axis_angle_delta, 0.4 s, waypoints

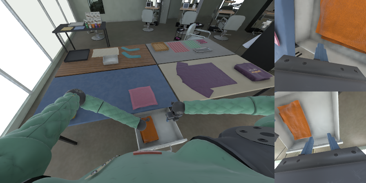R 382 -364 911, 0 0 -100, 0 -100 0, 47. L 477 -103 755, 45 0 -89, -89 -1 -45, 0. Base. Head -12 50. Camera 136 -22 1671, 62 -13 -77, -21 -98 0

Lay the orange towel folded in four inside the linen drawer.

right position: 0.0 -0.1 0.0
left position: 0.4 -0.1 -0.9; rotation: -0.06 -0.65 -0.76 0.7; gripper: 0.0
base: 0.0 0.0 0.0
